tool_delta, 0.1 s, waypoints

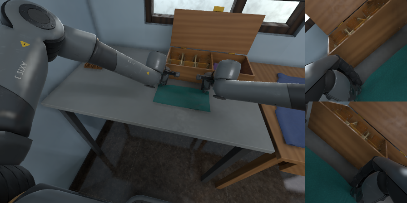R 265 481 500, 0 100 1, 18 -1 98, 0, tips 17 43 121, 24 56 124, 6 53 123, -14 43 57. L 58 483 553, 0 100 1, -29 1 -96, 0, tips 17 -45 121, 24 -58 124, 6 -54 123, -14 -43 56. Base. Head 12 49. Camera 508, 0 75 66, 100 0 0

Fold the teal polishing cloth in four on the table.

R500500500501500499500t500497501i500502500m500505501r500498507 L500500500498500500500t500506501i500500500m500497501r500502507 B500500500 E500499
